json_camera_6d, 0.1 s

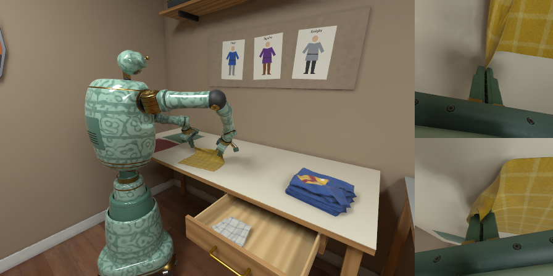R 78 104 1283, -24 66 71, -48 56 -68, 2. L -109 57 1439, 25 81 53, -61 56 -56, 2. Base. Camera 1320, -1 -96 -29
{"right": {"position": [0.078, 0.104, 1.283], "rotation": [0.843, 0.507, -0.182, -0.482, 0.557, -0.676], "gripper": 0.002}, "left": {"position": [-0.109, 0.057, 1.439], "rotation": [0.756, 0.182, -0.629, -0.605, 0.561, -0.564], "gripper": 0.002}, "base": [0.000, 0.000, 0.000]}

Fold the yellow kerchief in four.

{"right": {"position": [0.079, 0.104, 1.281], "rotation": [0.844, 0.503, -0.185, -0.481, 0.559, -0.675], "gripper": 0.001}, "left": {"position": [-0.110, 0.057, 1.441], "rotation": [0.758, 0.190, -0.624, -0.605, 0.563, -0.564], "gripper": 0.000}, "base": [0.008, 0.000, 0.000]}
